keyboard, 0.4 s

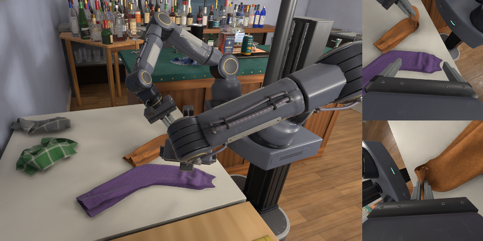R -5 461 760, 56 83 5, -82 56 -6, 8. L 37 413 518, 5 74 67, 100 1 -8, 110. Base. Camera 1301, 2 49 87, 100 -4 0

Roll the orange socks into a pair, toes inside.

R> a17 f11 s1 i2 q4 l11 x2
